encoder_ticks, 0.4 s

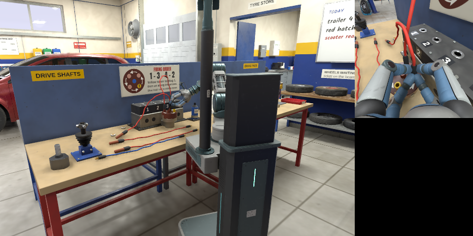R joints 22 -9 41 89 -74 26 91, 647 143 173, 10 86 -50, 65 -43 -62, 10, tips 0 -18 155, 20 0 156, 0 11 152, -8 0 151. Torso joints 517. Base. Camera -951 535 500, 93 -25 -26, -26 -96 -1
2297,1948,2513,3058,1203,2347,3081,10,0,-18,155,20,0,156,0,11,152,-8,0,151,517,0,0,2048

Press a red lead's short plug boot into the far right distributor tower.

2297,1947,2525,3067,1213,2340,3060,0,0,-3,147,-6,0,141,0,-3,143,4,0,143,517,0,0,2048
